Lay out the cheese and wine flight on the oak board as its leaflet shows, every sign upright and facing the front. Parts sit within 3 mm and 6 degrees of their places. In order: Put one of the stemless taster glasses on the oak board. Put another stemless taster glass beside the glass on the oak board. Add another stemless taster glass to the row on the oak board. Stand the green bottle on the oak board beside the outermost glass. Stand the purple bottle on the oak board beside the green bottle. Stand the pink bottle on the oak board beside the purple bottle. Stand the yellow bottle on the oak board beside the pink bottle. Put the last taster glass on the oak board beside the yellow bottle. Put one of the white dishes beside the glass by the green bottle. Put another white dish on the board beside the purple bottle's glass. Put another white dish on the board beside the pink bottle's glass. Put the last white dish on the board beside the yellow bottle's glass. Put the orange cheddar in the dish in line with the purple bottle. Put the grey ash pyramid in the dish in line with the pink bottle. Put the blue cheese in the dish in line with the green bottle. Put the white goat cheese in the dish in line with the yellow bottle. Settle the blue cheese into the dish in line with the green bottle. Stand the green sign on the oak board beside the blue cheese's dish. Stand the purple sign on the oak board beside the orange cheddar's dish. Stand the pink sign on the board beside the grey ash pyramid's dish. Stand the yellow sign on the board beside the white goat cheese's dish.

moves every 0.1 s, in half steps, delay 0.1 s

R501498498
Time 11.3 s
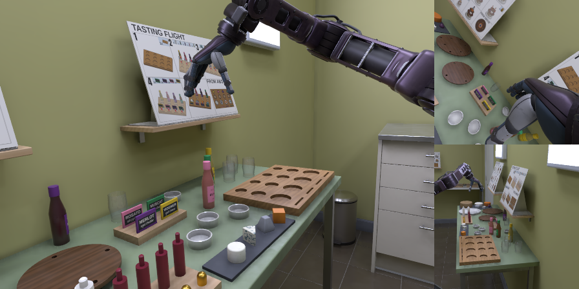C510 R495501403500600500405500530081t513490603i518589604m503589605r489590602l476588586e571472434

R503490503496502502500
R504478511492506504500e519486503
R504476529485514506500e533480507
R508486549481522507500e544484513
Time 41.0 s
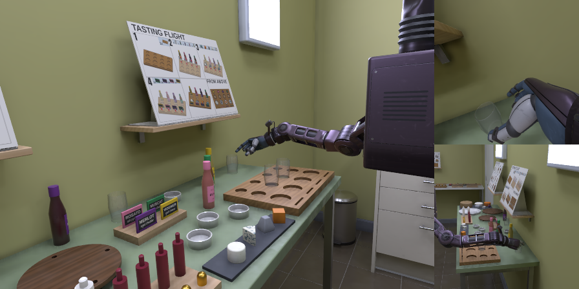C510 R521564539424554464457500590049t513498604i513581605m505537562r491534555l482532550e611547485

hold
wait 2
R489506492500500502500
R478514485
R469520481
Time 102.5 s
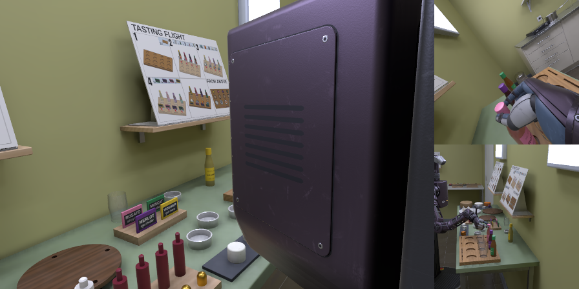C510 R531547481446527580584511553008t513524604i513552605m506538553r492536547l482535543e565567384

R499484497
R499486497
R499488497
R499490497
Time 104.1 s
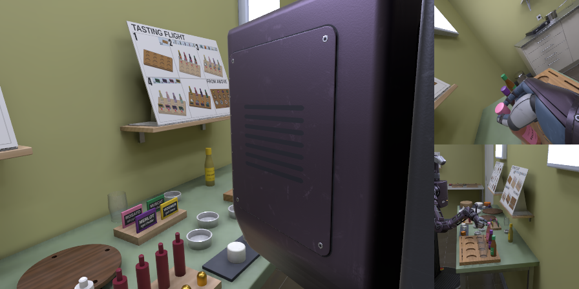C510 R531544481446527580584512553008t511524604i513551605m506538553r492536547l482535543e564566385

R493506496
R493508496
R495508497
R498506499
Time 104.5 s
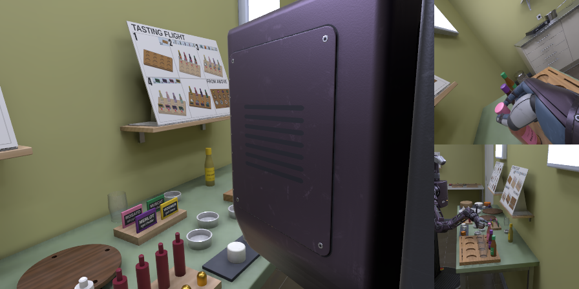C510 R530546481446527580584512553008t511524604i513551605m506538553r492536547l482535543e563567384

R500506500
R500504500501500498500
R499504497504500497500
R498504495505500496500
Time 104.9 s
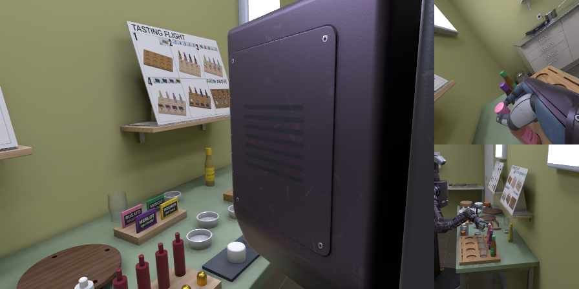C510 R530547482446527580584511553008t511524604i513551605m506538553r492536547l482535543e563567384

R497504492505500494500
R496504491506500492500
R494504490507500490500
R496502491506500492500
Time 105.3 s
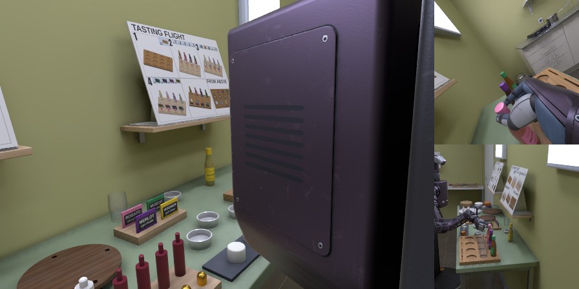C510 R529548481447526581584505554008t512524604i513551605m506538553r492536547l482535543e564569382

R496500494505500494500
R498500495
hold
hold
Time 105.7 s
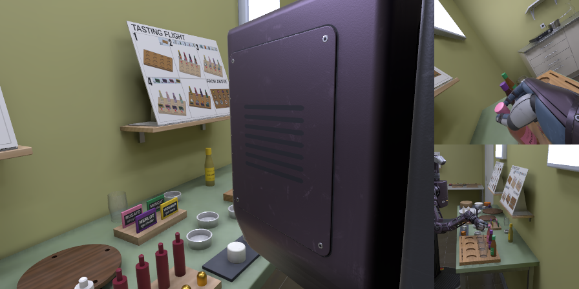C510 R529549480448526581584501554008t512524605i513551605m506538553r492536547l482535543e564569381

hold
R499500497t503516495i503485494
Rt499500500i500499500
Rt500498500i500502500
R501498494t500496500i499504500
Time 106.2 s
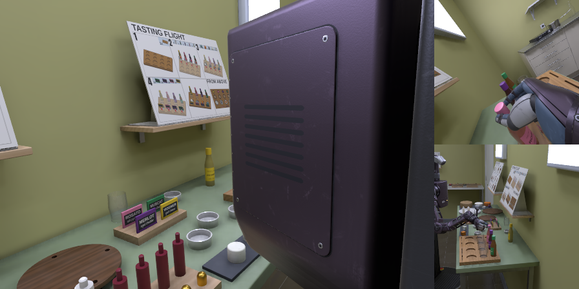C510 R529549480448526581584501554011t512522605i513553606m506538553r492536547l482535543e564569381

R510492480t500491499i499510499m500500502r500500501l500500501
R520486465501500498500t500489499i500514499m500497504r500498503l500500503e530508486
R522474462501496498500t500493500i500510500m500499507r500499505l500499503
R514464471499492497500t500498500i500504500m500499506r500499503l501498505
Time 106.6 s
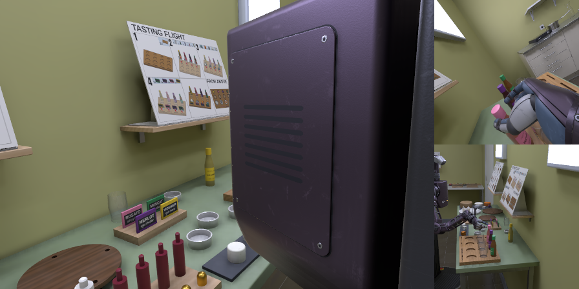C510 R532547475447526581584500554026t512512604i513566605m506536557r492534550l482535545e568571379

R490452493496482495500m499501505l500499503
R461448510492474494500r500500502
R436448524491466491500m500501502l500500501
R421454532489462490500l501499502
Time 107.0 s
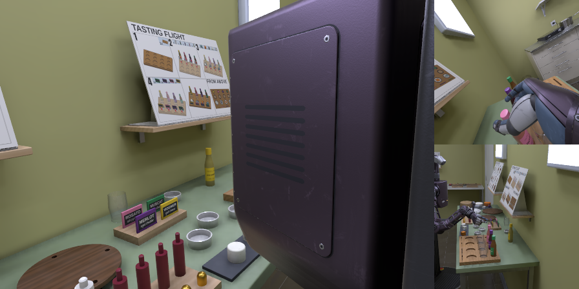C510 R526538476437532571574500567026t512513604i512566605m505537561r492534553l481534548e570565386

R414474541490460488500m500500501r500500502e484440562
R413494548490460488500
R415518553491460487500r500500502
R422532552491460487500
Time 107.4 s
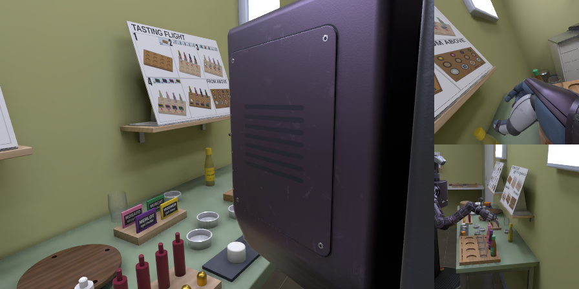C510 R509536484424541550554500584026t512513604i512566605m505537562r492534555l482533550e565554397

R434540545493464487500
R451540534496470491500
R468538519499478493500
R479534510500486496500
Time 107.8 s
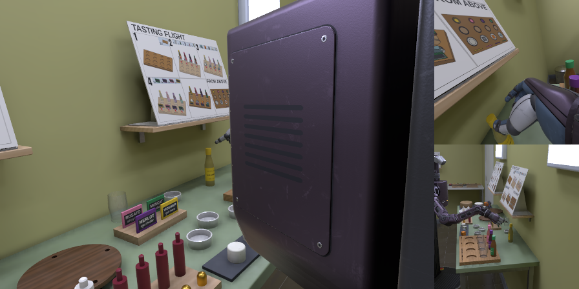C510 R498544491418548531536500593026t512513604i512566605m505537562r492534555l482533550e561547402

R487524503499494497500
hold
hold
hold
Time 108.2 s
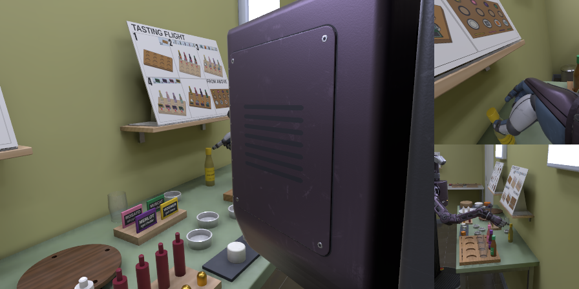C510 R497547492418550529533500594026t512513604i512566605m505537562r492534555l482533550e560546402

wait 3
R488504501
R478512504
R470516507
R469516509
